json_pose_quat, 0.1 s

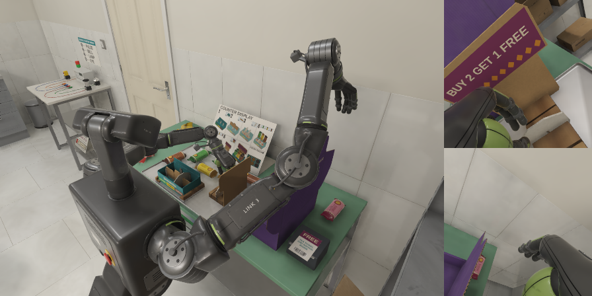R 601 -260 1381, 0 0 -100, 98 -19 0, 96, tips 15 -12 123, 21 106 124, 4 106 125, -13 107 122, -28 104 102. L 551 150 940, 0 0 -100, 1 100 0, 15, tips 15 -32 124, 24 -62 125, 7 -61 125, -10 -40 66, -21 -39 59. Base. Camera -154 -540 1732, 60 60 -54, 69 -72 -2
{"right": {"position": [0.601, -0.260, 1.381], "rotation": [0.000, 0.772, 0.636, 0.001], "gripper": 0.096, "thumb": [0.015, -0.012, 0.123], "index": [0.021, 0.106, 0.124], "middle": [0.004, 0.106, 0.125], "ring": [-0.013, 0.107, 0.122], "little": [-0.028, 0.104, 0.102]}, "left": {"position": [0.551, 0.150, 0.940], "rotation": [0.002, -0.007, -1.000, 0.001], "gripper": 0.015, "thumb": [0.015, -0.032, 0.124], "index": [0.024, -0.062, 0.125], "middle": [0.007, -0.061, 0.125], "ring": [-0.010, -0.040, 0.066], "little": [-0.021, -0.039, 0.059]}, "base": [0.000, 0.000, 0.000]}

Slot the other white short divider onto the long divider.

{"left": {"position": [0.551, 0.148, 0.938]}}
